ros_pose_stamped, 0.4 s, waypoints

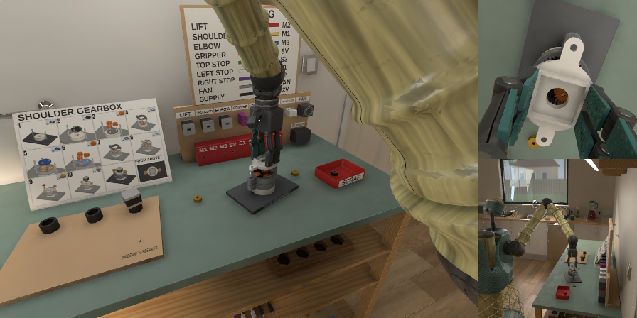R 153 -734 951, 0 0 -100, 41 -91 0, 48. Camera 365 -162 1263, -20 -86 -47, -97 24 -3
pose: {position: {x: 0.1534, y: -0.7339, z: 0.9508}, orientation: {x: -0.977, y: -0.212, z: -0.003, w: 0.001}}
gripper: {position: 0.0483}

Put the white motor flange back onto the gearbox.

pose: {position: {x: 0.1576, y: -0.7333, z: 0.9452}, orientation: {x: -0.977, y: -0.212, z: -0.006, w: 0.001}}
gripper: {position: 0.0359}
